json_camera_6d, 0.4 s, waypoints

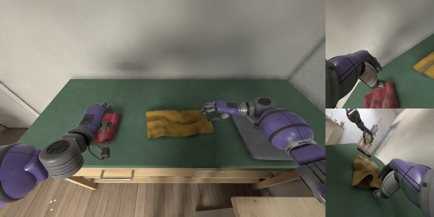R 227 43 613, -50 46 73, -82 -51 -24, 41, tips 15 19 124, 21 75 126, 4 75 125, -13 75 122. L -214 36 490, 0 12 99, 0 99 -12, 31, tips 15 -23 125, 21 -70 125, 4 -70 125, -12 -71 121. Base. Head 0 49. Camera 651, 0 -66 -75
{"right": {"position": [0.227, 0.043, 0.613], "rotation": [-0.266, 0.726, -0.634, -0.822, -0.515, -0.244], "gripper": 0.041, "thumb": [0.015, 0.019, 0.124], "index": [0.021, 0.075, 0.126], "middle": [0.004, 0.075, 0.125], "ring": [-0.013, 0.075, 0.122]}, "left": {"position": [-0.214, 0.036, 0.490], "rotation": [1.000, 0.001, -0.003, -0.001, 0.992, -0.124], "gripper": 0.031, "thumb": [0.015, -0.023, 0.125], "index": [0.021, -0.070, 0.125], "middle": [0.004, -0.070, 0.125], "ring": [-0.012, -0.071, 0.121]}, "base": [0.000, 0.000, 0.000], "head": [0.001, 0.851]}

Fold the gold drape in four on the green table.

{"right": {"position": [0.186, 0.038, 0.617], "rotation": [-0.266, 0.724, -0.636, -0.817, -0.520, -0.250], "gripper": 0.041, "thumb": [0.016, 0.018, 0.124], "index": [0.021, 0.075, 0.126], "middle": [0.004, 0.074, 0.125], "ring": [-0.012, 0.075, 0.122]}, "left": {"position": [-0.214, 0.036, 0.490], "rotation": [1.000, 0.001, -0.003, -0.001, 0.992, -0.124], "gripper": 0.032, "thumb": [0.015, -0.023, 0.125], "index": [0.021, -0.069, 0.125], "middle": [0.004, -0.070, 0.125], "ring": [-0.012, -0.071, 0.121]}, "base": [0.000, 0.000, 0.000], "head": [0.001, 0.851]}
